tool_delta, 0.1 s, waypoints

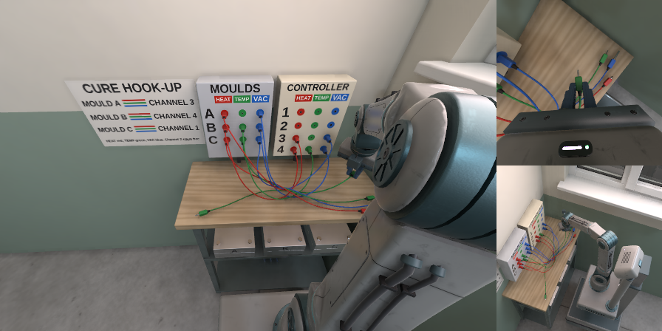R 347 416 445, 22 96 20, 68 0 -73, 13. Base. Camera 539, 0 65 76, 100 0 0

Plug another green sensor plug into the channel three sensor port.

R497458457517504451487 B500500500
